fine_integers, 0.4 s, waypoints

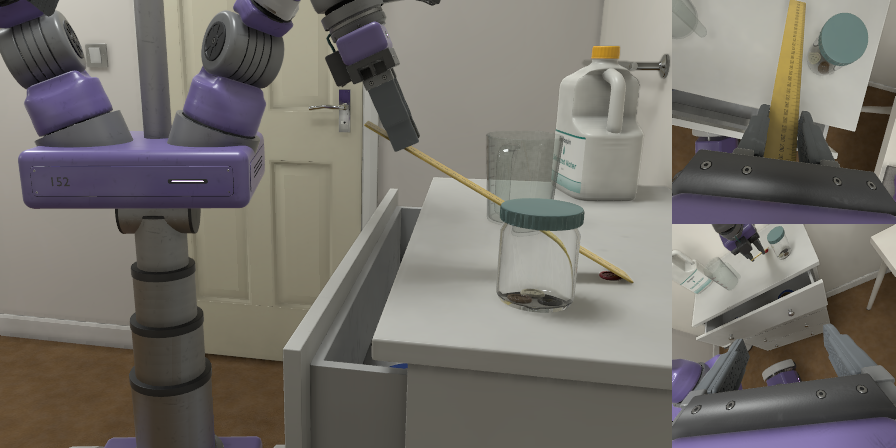R 456 -17 292, 4 77 -63, 92 -28 -28, 94. L 465 407 159, 7 41 -91, 99 -16 0, 36. Camera 1184 319 246, -97 2 -26, 2 100 0
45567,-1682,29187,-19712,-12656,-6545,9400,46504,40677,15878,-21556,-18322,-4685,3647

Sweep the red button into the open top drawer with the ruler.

45565,-1689,29184,-19710,-12656,-6545,9400,45582,34904,16247,-21751,-18477,-4234,30
